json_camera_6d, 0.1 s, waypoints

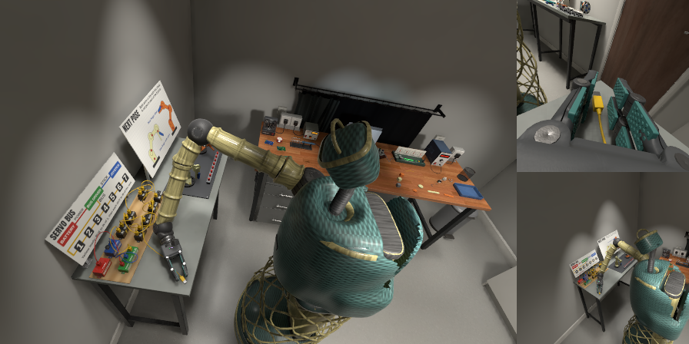R -337 445 1075, 47 81 -34, -84 29 -46, 27. Base. Camera 1140, 15 -70 -70
{"arm": {"position": [-0.337, 0.445, 1.075], "rotation": [0.270, -0.505, -0.819, -0.839, 0.293, -0.458], "gripper": 0.027}, "base": [0.000, 0.000, 0.000]}

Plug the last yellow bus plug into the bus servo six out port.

{"arm": {"position": [-0.336, 0.447, 1.076], "rotation": [0.266, -0.511, -0.818, -0.838, 0.298, -0.458], "gripper": 0.027}, "base": [0.000, 0.000, 0.001]}
